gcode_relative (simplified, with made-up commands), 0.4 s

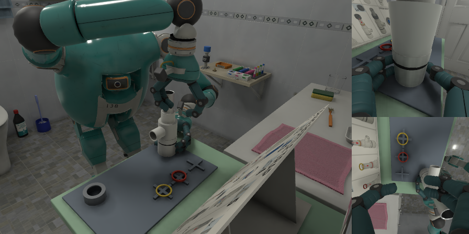R 569 -53 993, -2 2 -100, -94 -34 2, 43, tips 0 -31 129, 12 30 131, -12 30 131. L 478 -13 832, 53 -82 -20, -84 -54 1, 50, tips 0 34 145, 12 -33 146, -12 -34 146. Camera 966 -380 1254, -69 55 -47, 61 79 4

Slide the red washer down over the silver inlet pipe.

T1 G91 G1 X25.1 Y-10.4 Z-88.7 A-0.1 B-0.3 C4.9 S43.9
T2 G91 G1 X0.0 Y0.0 Z0.0 A0.0 B0.0 C0.0 S35.5
